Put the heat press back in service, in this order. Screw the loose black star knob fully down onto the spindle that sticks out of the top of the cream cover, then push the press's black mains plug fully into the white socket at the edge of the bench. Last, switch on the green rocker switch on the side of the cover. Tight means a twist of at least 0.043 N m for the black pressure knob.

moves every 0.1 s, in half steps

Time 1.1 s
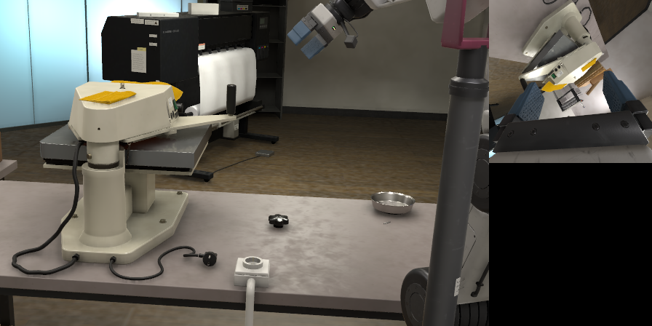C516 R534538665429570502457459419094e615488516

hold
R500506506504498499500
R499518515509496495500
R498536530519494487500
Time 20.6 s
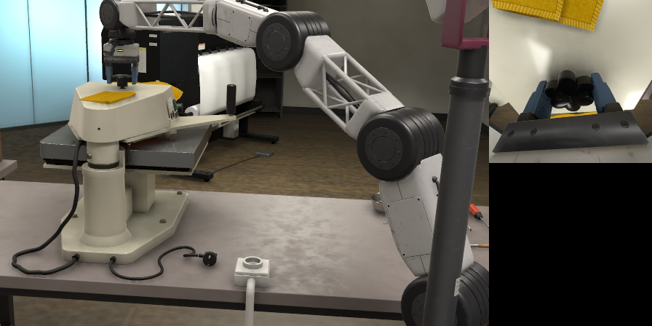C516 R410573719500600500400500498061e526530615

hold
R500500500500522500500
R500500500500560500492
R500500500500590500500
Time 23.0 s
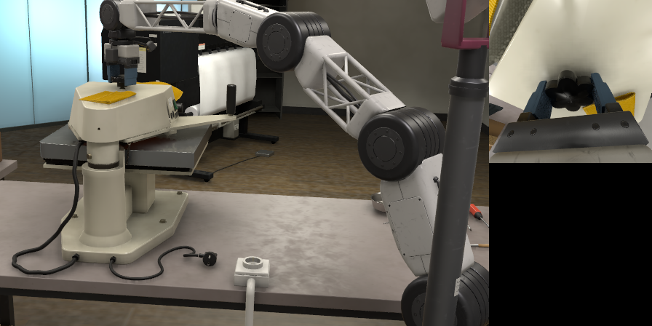C516 R410573719500600500573500432060e527530614

R500500500500602500500
R500500500500600500500
R500500500500600500500
R500500500500600500500
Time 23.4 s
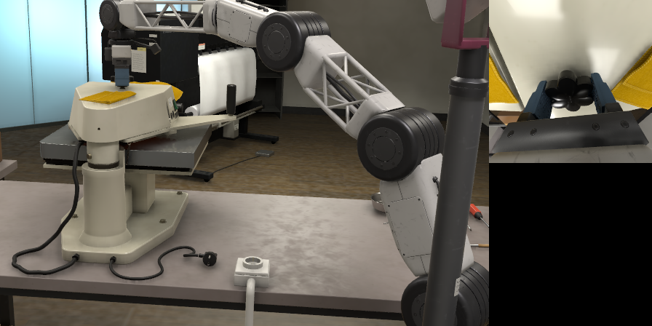C516 R410573719500600500509500400060e527530614

R500500500500602500500
R500500500500600500500
R500500500500572500500
R500500500500532500500
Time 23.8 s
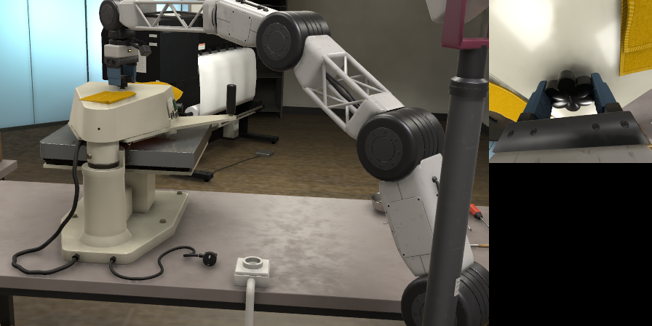C516 R410574719500600500452500412060e526529614

R500500500500508500500
hold
hold
R500500500500500500515
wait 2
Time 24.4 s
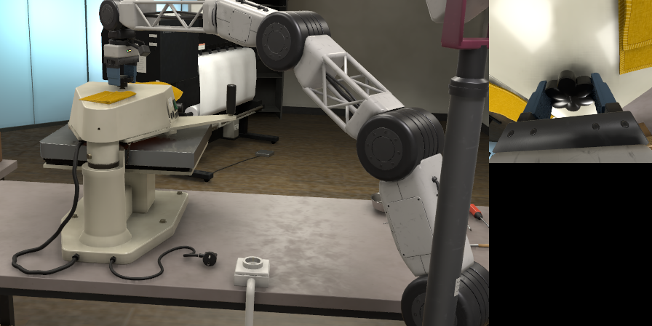C516 R410574719500600500451500413060e526529614

hold
hold
hold
R500500500500488500500
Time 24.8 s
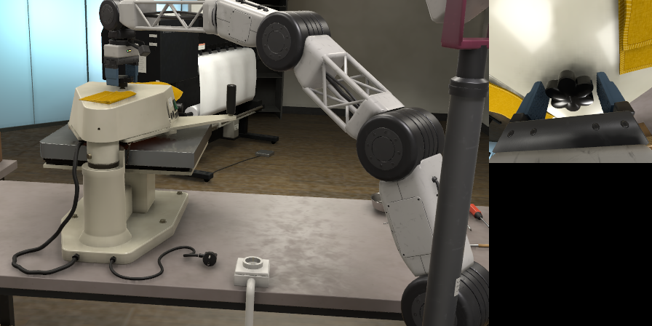C516 R410573719500600500451500413075e526529614

R500500500500452500500
R500500500500416500500e500506500
R500500500500400500500
R500500500500400500500
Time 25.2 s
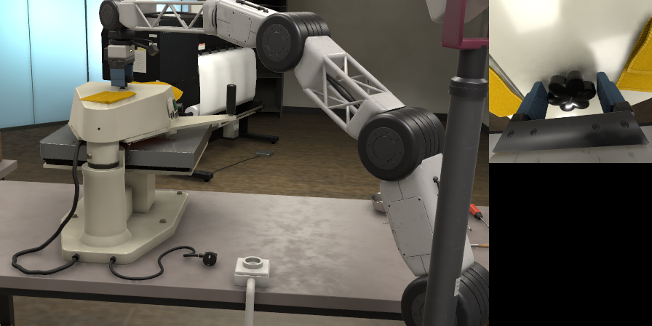C516 R410574719500600500490500401075e526530614

R502498499500400500500
R500500500500398500500
R500500500500398500500
R500500500500400500500
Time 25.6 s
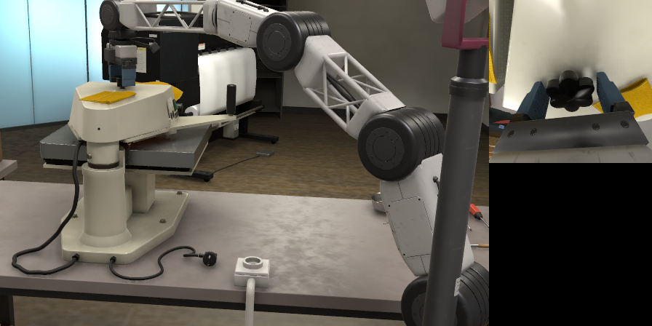C516 R410574719500600500566500424075e527530614

R500500500500400500500
R500500500500400500500
R500500500499398498500
R500500500499398498500
